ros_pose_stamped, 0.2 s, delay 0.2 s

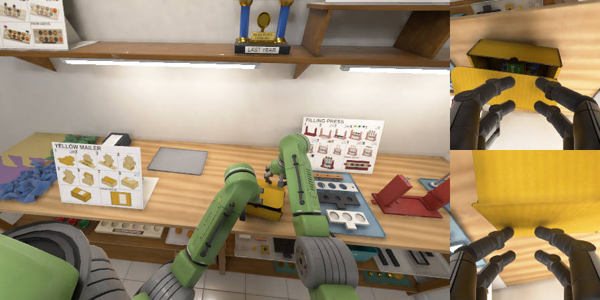R 628 -72 159, 24 5 -97, 3 100 6, 26, tips 19 -22 147, 18 21 146, -18 21 147, -18 -21 147. L 496 32 190, 46 -8 -88, -2 99 -10, 25, tips 18 21 146, 18 -21 146, -18 -21 146, -18 21 146. Base. Camera 114 22 754, 72 19 -66, 26 -97 0
right_pose: {position: {x: 0.6284, y: -0.0722, z: 0.1593}, orientation: {x: 0.018, y: 0.992, z: 0.028, w: 0.118}}
right_gripper: {position: 0.0261}
right_thumb: {thumb_x: 0.0188, thumb_y: -0.0216, thumb_z: 0.1467}
right_index: {index_x: 0.0184, index_y: 0.0206, index_z: 0.1464}
right_middle: {middle_x: -0.0184, middle_y: 0.0208, middle_z: 0.1467}
right_ring: {ring_x: -0.0184, ring_y: -0.0214, ring_z: 0.1469}
left_pose: {position: {x: 0.4958, y: 0.0316, z: 0.1904}, orientation: {x: -0.021, y: 0.970, z: -0.048, w: 0.239}}
left_gripper: {position: 0.0254}
left_thumb: {thumb_x: 0.0184, thumb_y: 0.0205, thumb_z: 0.1462}
left_index: {index_x: 0.0184, index_y: -0.0209, index_z: 0.1464}
left_middle: {middle_x: -0.0184, middle_y: -0.0208, middle_z: 0.1462}
left_ring: {ring_x: -0.0184, ring_y: 0.0210, ring_z: 0.1464}
base: {forward: 0.0000, left: 0.0000, turn_left: 0.000}

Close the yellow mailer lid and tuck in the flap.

right_pose: {position: {x: 0.6283, y: -0.0722, z: 0.1585}, orientation: {x: 0.018, y: 0.992, z: 0.028, w: 0.119}}
right_gripper: {position: 0.0277}
right_thumb: {thumb_x: 0.0188, thumb_y: -0.0225, thumb_z: 0.1468}
right_index: {index_x: 0.0184, index_y: 0.0204, index_z: 0.1463}
right_middle: {middle_x: -0.0184, middle_y: 0.0207, middle_z: 0.1467}
right_ring: {ring_x: -0.0184, ring_y: -0.0214, ring_z: 0.1470}
left_pose: {position: {x: 0.4967, y: 0.0318, z: 0.1879}, orientation: {x: -0.017, y: 0.970, z: -0.048, w: 0.238}}
left_gripper: {position: 0.0259}
left_thumb: {thumb_x: 0.0184, thumb_y: 0.0206, thumb_z: 0.1462}
left_index: {index_x: 0.0184, index_y: -0.0213, index_z: 0.1465}
left_middle: {middle_x: -0.0184, middle_y: -0.0215, middle_z: 0.1463}
left_ring: {ring_x: -0.0184, ring_y: 0.0214, ring_z: 0.1469}
base: {forward: 0.0001, left: 0.0000, turn_left: 0.000}
